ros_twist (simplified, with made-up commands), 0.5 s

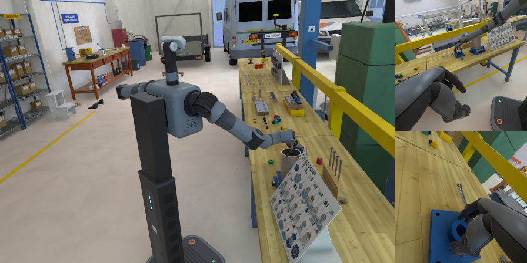R 699 -293 42, 0 0 -100, 100 3 0, 50, tips 17 13 124, 27 80 125, 6 79 125, -13 40 67. L 335 381 283, -33 -27 -91, -65 76 0, 15, tips 17 -24 124, 25 -69 125, 6 -44 75, -13 -40 67. Base. Camera -718 -1245 933, 54 75 -38, 79 -61 -7

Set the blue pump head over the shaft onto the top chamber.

right_twist: {linear: {x: -0.001, y: -0.001, z: 0.015}, angular: {x: 0.00, y: 0.00, z: 0.00}}
right_gripper: {position: 0.028}
right_thumb: {thumb_x: 0.007, thumb_y: 0.076, thumb_z: -0.022}
right_index: {index_x: -0.004, index_y: -0.041, index_z: -0.009}
right_middle: {middle_x: 0.000, middle_y: -0.033, middle_z: -0.013}
right_ring: {ring_x: 0.000, ring_y: 0.000, ring_z: -0.006}
left_twist: {linear: {x: 0.000, y: 0.000, z: 0.000}, angular: {x: 0.00, y: 0.00, z: 0.00}}
left_gripper: {position: 0.016}
left_thumb: {thumb_x: 0.000, thumb_y: 0.000, thumb_z: 0.000}
left_index: {index_x: 0.000, index_y: 0.000, index_z: 0.000}
left_middle: {middle_x: 0.000, middle_y: 0.000, middle_z: 0.000}
left_ring: {ring_x: 0.000, ring_y: 0.000, ring_z: 0.000}
cmd_vel: {linear: {x: 0.000, y: 0.000}, angular: {z: 0.000}}
